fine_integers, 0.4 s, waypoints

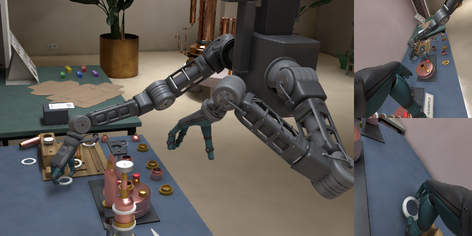R 703 -182 21, 1 -6 -100, 77 64 -3, 33, tips 15 13 109, 16 79 108, 6 43 69, -10 41 61. L 390 299 332, 0 -1 -100, -58 82 0, 96, tips 15 12 123, 21 -106 124, 4 -106 125, -13 -107 122. Base. Camera 839 1360 851, -33 -88 -35, -94 33 5
70321,-18250,2096,13149,28164,-725,3268,1498,1347,10921,1585,7901,10802,629,4329,6897,-991,4141,6111,38955,29929,33221,9499,-29931,84,9600,1505,1200,12308,2110,-10565,12424,397,-10619,12530,-1254,-10690,12154,0,0,0

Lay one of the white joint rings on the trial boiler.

70263,-18085,2531,13145,28177,-706,1760,1602,2747,10622,1769,6697,10398,629,4431,6703,-991,4142,5952,38979,29946,33240,9500,-29934,77,9600,1504,1197,12309,2111,-10565,12424,396,-10618,12530,-1256,-10689,12154,-1,2,0
